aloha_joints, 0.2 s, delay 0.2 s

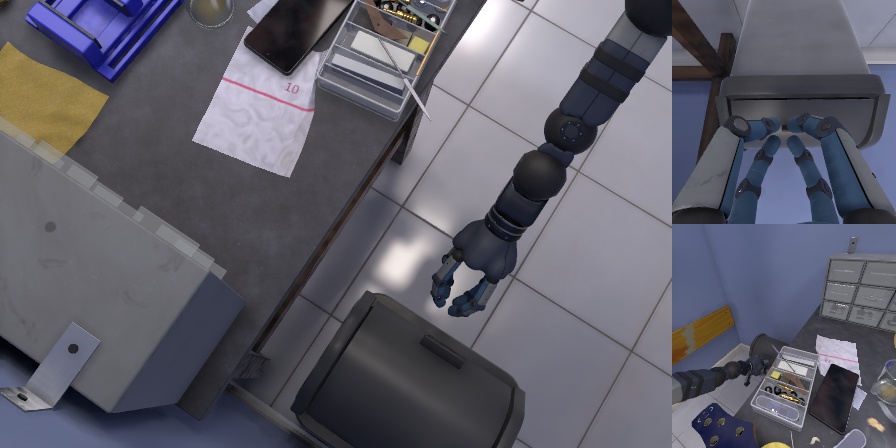R joints 0 -10 70 -1 -12 -45, 377 2 471, 75 1 -66, 47 71 53, 18, tips 0 -17 147, 17 0 146, 0 17 147, -17 0 146. Torso joints 212. Camera 578 -80 1561, -18 -12 -98, -56 83 0
[0.003, -0.171, 1.227, -0.011, -0.212, -0.783, 0.12, 0.000, -0.017, 0.147, 0.017, 0.000, 0.146, 0.000, 0.017, 0.147, -0.017, 0.000, 0.146, 0.212]

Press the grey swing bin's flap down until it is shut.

[-0.009, -0.303, 1.688, 0.003, -0.639, -0.782, 0.33, 0.000, -0.035, 0.147, 0.035, 0.000, 0.146, 0.000, 0.035, 0.147, -0.035, 0.000, 0.146, 0.212]
